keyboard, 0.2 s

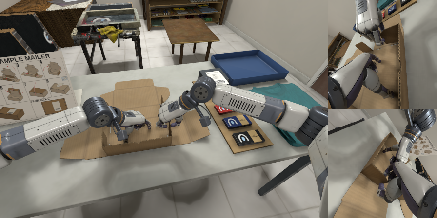R 17 514 399, -3 98 18, -99 0 -17, 5, tips 18 31 106, 19 59 107, 7 44 64, -10 41 58, -22 41 53. L -104 540 380, 1 100 1, -77 1 -64, 71, tips 16 14 122, 14 -101 123, 6 -44 74, -10 -40 66, -21 -39 60. Base. Head -12 46. Camera 553, 0 72 70, 100 0 0

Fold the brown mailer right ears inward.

R> x1 thumb 0 4 0 middle -1 0 7 ring 0 -1 3 little 1 -1 4 L> x15 thumb 0 -7 2 index 0 5 1
